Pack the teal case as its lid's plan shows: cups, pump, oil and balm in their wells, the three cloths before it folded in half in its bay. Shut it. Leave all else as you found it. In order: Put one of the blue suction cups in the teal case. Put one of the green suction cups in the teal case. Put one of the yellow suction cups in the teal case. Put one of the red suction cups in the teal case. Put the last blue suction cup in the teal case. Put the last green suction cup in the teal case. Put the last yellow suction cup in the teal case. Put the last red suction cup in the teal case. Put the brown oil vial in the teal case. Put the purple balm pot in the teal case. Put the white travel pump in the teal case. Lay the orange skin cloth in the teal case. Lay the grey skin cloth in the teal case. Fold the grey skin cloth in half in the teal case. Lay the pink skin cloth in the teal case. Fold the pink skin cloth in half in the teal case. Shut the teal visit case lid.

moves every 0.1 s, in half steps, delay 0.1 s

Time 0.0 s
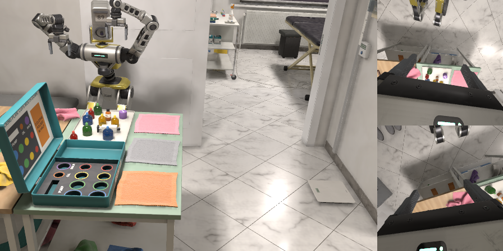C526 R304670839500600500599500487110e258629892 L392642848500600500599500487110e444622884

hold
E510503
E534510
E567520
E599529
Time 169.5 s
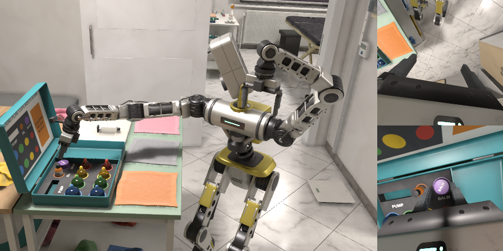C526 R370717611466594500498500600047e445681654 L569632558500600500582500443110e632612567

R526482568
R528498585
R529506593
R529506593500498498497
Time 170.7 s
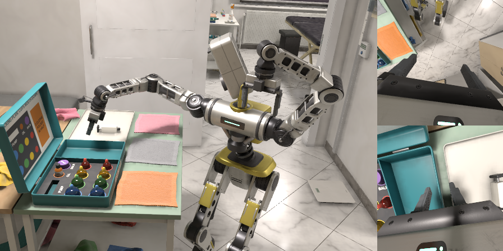C526 R389716670466594499496500600044e465662714 L569632558500600500582500443110e632612567

R529504593
R527506594
R527506594500498498500
R527506594
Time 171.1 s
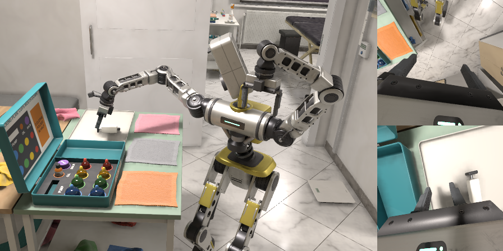C526 R395717690466594498495500600044e478655724 L569632558500600500582500443110e632612567

R527506594
R526506588500498500500
R522512568e534506520
R513518545502500500500
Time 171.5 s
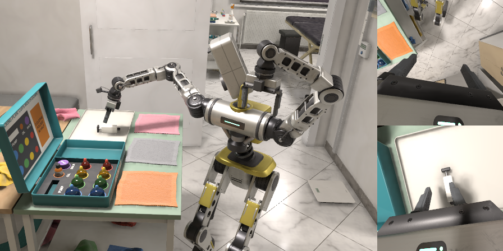C526 R400719709466594497493501600044e488654729 L569632558500600500582500443110e632612567

R506514521
hold
hold
hold
hold
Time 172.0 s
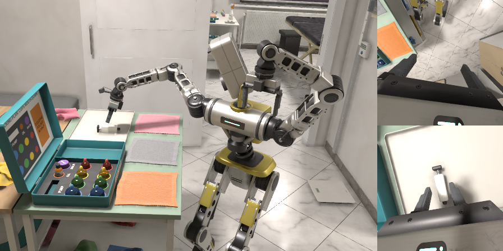C526 R401721711466594498494500600044e489655730 L569632558500600500582500443110e632612567

R500516498
R500532500
R502540500
R502538500
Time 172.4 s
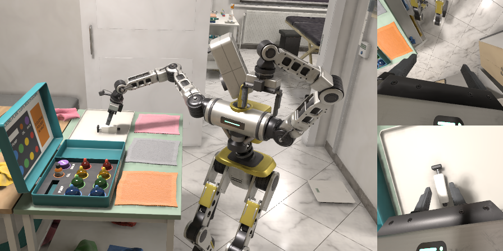C526 R401727711466594498494500600044e488656729 L569632558500600500582500443110e632612567

R502528500
R500518500
R500514500
R500512500
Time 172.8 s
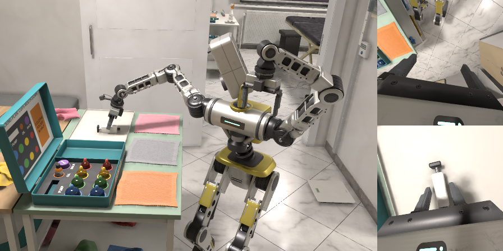C526 R402731711466594498494500600044e486656729 L569632558500600500582500443110e632612567

hold
R500502500
R500500500500500500496
hold
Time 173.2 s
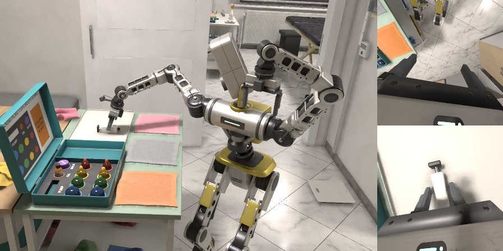C526 R402732711466594498494500600040e486657729 L569632558500600500582500443110e632612567

R500500500500500500496
hold
R500500500500500500496
hold
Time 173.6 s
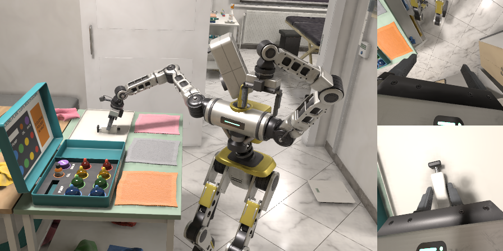C526 R402732711466594498494500600032e486657729 L569632558500600500582500443110e632612567

R500500500500500500496
hold
R500500500500500500496
hold
R500500500500500500496
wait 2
R500488500
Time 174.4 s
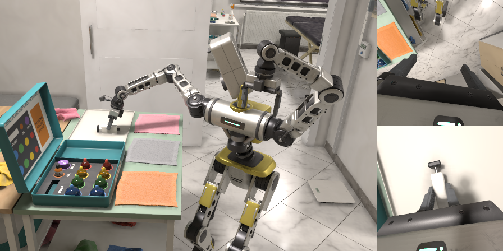C526 R402732711466594498494500600027e486657729 L569632558500600500582500443110e632612567

R500474500
R500452500e513494505
R500436500e515492504
R500428502
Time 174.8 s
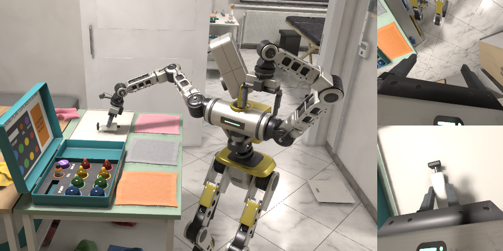C526 R402727711466594498494500600027e488656730 L569632558500600500582500443110e632612567

R500428498
R500434486
R501444476
R500468480
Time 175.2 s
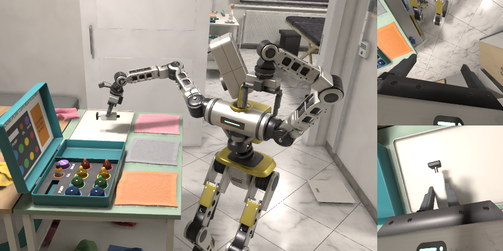C526 R402710709466594498494500600027e490651729 L569632558500600500582500443110e632612567

R499490492
hold
hold
B500500501
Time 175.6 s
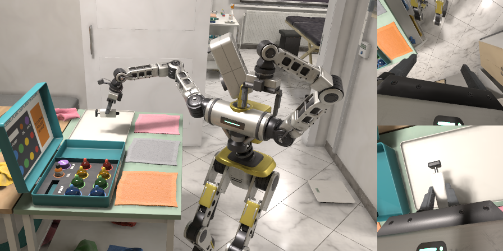C526 R402707708466594498494500600027e490651729 L569632558500600500582500443110e632612567

B500500507
B500500519
R500500498 B500500534
L502500500 B500500547
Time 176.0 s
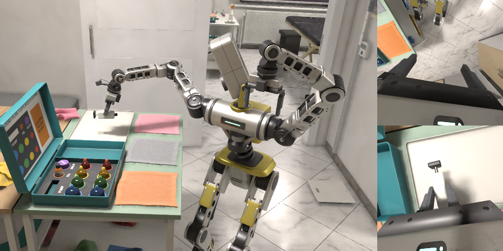C526 R399707701466594497490500599027e487651727 L572632558500600500585500447110e634612569

R500498496 B500500557
L502500500 B500500565
R500500498 B500500570
B500500573
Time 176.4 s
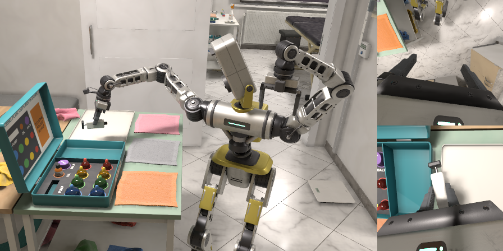C526 R391707663468594490469500595027e471651706 L590632560500600500594500465110e649612584

B500500572
B500500569
B500500563
B500500555
